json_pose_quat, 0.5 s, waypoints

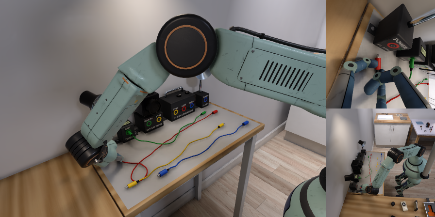R 565 324 20, 61 -39 -68, -17 -91 37, 23, tips 0 -15 140, -18 -11 95, -18 14 148. Base. Camera -32 488 494, 73 -51 -46, -60 -80 -6
{"arm": {"position": [0.565, 0.324, 0.020], "rotation": [0.207, 0.918, -0.018, 0.339], "gripper": 0.023, "thumb": [0.000, -0.015, 0.140], "index": [-0.018, -0.011, 0.095], "middle": [-0.018, 0.014, 0.148]}, "base": [0.000, 0.000, 0.000]}

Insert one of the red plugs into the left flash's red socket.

{"arm": {"position": [0.568, 0.326, 0.034], "rotation": [0.142, 0.906, 0.146, 0.370], "gripper": 0.026, "index": [-0.017, -0.011, 0.095], "middle": [-0.024, 0.012, 0.146]}}
